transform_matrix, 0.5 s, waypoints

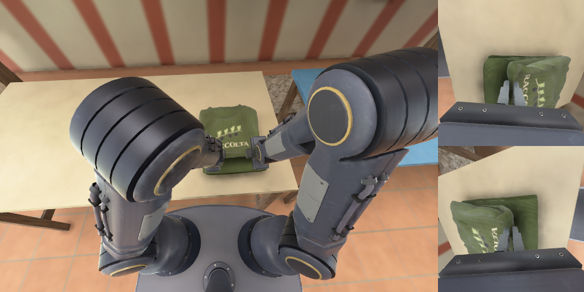R 379 -134 111, 44 4 -90, -90 -7 -44, 7. L 367 26 111, 43 0 -90, 90 6 43, 8. Base. Camera 40 0 732, 52 0 -86, 1 -100 0
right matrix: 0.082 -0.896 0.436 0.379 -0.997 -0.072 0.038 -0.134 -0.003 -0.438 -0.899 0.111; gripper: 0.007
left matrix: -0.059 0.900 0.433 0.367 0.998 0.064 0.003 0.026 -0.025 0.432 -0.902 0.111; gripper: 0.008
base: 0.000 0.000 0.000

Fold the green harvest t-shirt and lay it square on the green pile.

right matrix: 0.081 -0.904 0.420 0.357 -0.997 -0.075 0.032 -0.136 0.002 -0.422 -0.907 0.091; gripper: 0.004
left matrix: -0.061 0.904 0.424 0.345 0.998 0.061 0.013 0.024 -0.014 0.423 -0.906 0.092; gripper: 0.006
